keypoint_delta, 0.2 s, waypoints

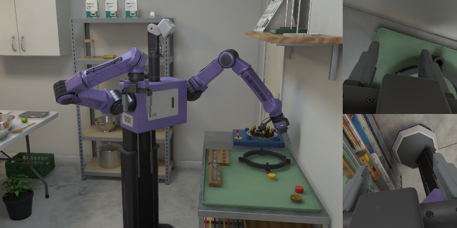R -144 347 1409, 0 100 0, -96 0 28, 94. L 608 604 1753, 40 92 0, 0 0 -100, 60. Base. Camera 705, 0 25 97, 100 0 0

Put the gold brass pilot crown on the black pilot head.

R500500500 L505514462496498490509499490
